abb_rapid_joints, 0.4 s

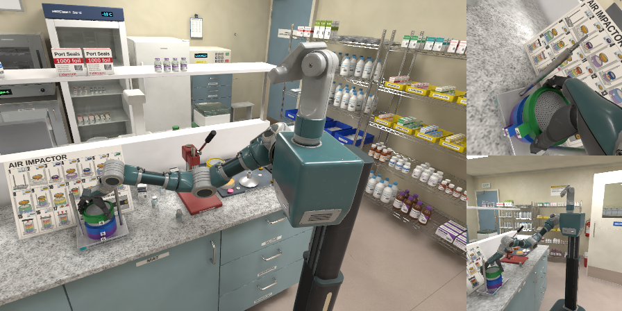R joints 47 18 -20 68 5 -82 40, 709 -254 115, -2 1 -100, 86 -52 -3, 96, tips 7 -4 124, 31 109 119, 4 117 116, -21 113 115, -31 122 88. Torso joints 837. Base. Camera 370 620 789, -17 -88 -45, -99 16 5
MoveAbsJ [46.5,18.0,-19.7,68.5,4.7,-82.1,39.9], vmax, fine, tool0;
g_MoveTo 96.0;
Set_thumb [7.3,-4.4,124.4];
Set_index [31.4,108.6,119.3];
Set_middle [3.7,116.8,115.8];
Set_ring [-20.7,112.7,115.5];
Set_little [-31.4,121.7,87.5];
Set_torso [836.6];
Set_base [0.0,0.0,0.0];

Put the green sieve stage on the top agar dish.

MoveAbsJ [47.1,17.3,-20.0,67.2,3.7,-82.6,40.9], vmax, fine, tool0;
g_MoveTo 87.1;
Set_thumb [6.6,6.1,126.6];
Set_index [30.5,106.7,120.0];
Set_middle [4.2,113.5,116.9];
Set_ring [-21.3,108.5,116.9];
Set_little [-29.7,122.0,87.4];
